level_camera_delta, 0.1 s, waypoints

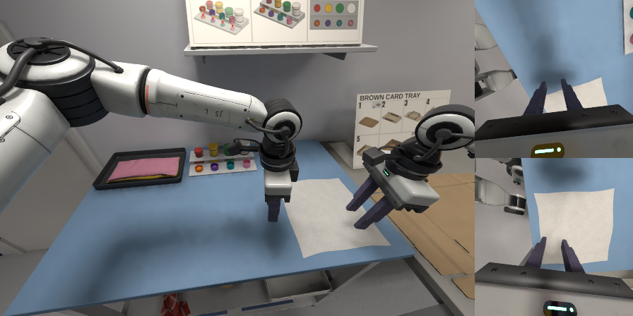R 306 392 239, -9 100 1, 9 0 100, 40. L 92 392 258, 9 100 -1, 9 0 100, 38. Base. Head 8 40. Camera 478, 0 64 77, 100 0 0

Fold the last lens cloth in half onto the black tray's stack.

R523508522501501500500 L522508510501501500500 B500500500 E499500
